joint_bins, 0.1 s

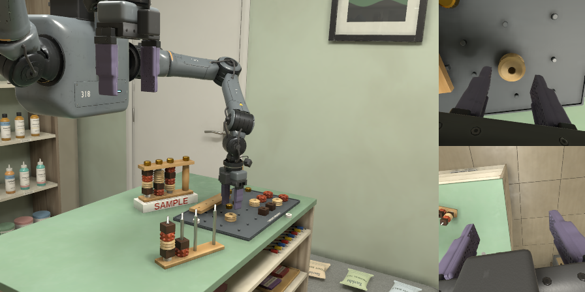R joints -30 147 25 79 -81 50 111, 511 -428 516, 0 0 -100, 0 -100 0, 94. L joints 87 56 -123 111 -57 -13 27, 379 314 73, 0 0 -100, 91 -41 0, 52. Torso joints 660. Base. Camera 926 -977 563, -41 89 -20, 90 43 4

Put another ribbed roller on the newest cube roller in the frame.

128 128 128 128 128 128 128 255 128 128 128 128 128 128 128 141 128 128 128 128
